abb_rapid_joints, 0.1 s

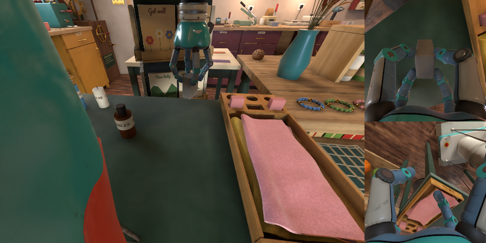R joints 89 59 -81 125 95 -79 -41, 360 -172 170, 0 2 -100, -57 82 1, 44, tips 0 -29 123, 96 0 109, 0 28 123, -95 0 110. L joints 50 79 -53 122 -97 85 27, 377 347 112, 1 0 -100, 89 -45 1, 37, tips 0 25 123, 26 0 123, 0 -26 122, -25 0 122. Torso joints 447. Base. Head 52 38. Camera 129 68 252, 48 62 -62, 79 -61 0
T_ROB_R: MoveAbsJ [89.2,58.8,-81.4,125.0,94.7,-78.8,-41.0], vmax, fine, tool0;
T_ROB_R: g_MoveTo 44.1;
T_ROB_R: Set_thumb [0.0,-29.0,123.0];
T_ROB_R: Set_index [96.0,0.0,108.6];
T_ROB_R: Set_middle [0.0,28.5,122.9];
T_ROB_R: Set_ring [-95.1,0.0,109.6];
T_ROB_L: MoveAbsJ [49.6,78.7,-52.9,121.9,-96.7,84.8,26.6], vmax, fine, tool0;
T_ROB_L: g_MoveTo 36.9;
T_ROB_L: Set_thumb [0.0,24.7,122.9];
T_ROB_L: Set_index [25.9,0.0,122.7];
T_ROB_L: Set_middle [0.0,-25.6,122.2];
T_ROB_L: Set_ring [-25.4,0.0,122.1];
Set_torso [446.8];
Set_base [0.0,0.0,0.0];
Set_head [52.1,38.2];

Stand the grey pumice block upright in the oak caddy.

T_ROB_R: g_MoveTo 44.3;
T_ROB_R: Set_thumb [0.0,-28.9,123.0];
T_ROB_R: Set_index [95.2,0.0,108.9];
T_ROB_R: Set_middle [0.0,28.8,123.0];
T_ROB_R: Set_ring [-96.0,0.0,108.9];
T_ROB_L: MoveAbsJ [54.2,74.1,-53.3,118.7,-95.5,88.7,19.1], vmax, fine, tool0;
T_ROB_L: g_MoveTo 22.1;
T_ROB_L: Set_thumb [0.0,11.4,117.3];
T_ROB_L: Set_index [6.0,0.0,114.4];
T_ROB_L: Set_middle [0.0,-7.6,115.2];
T_ROB_L: Set_ring [-7.9,0.0,114.8];
Set_base [-0.1,0.0,0.0];
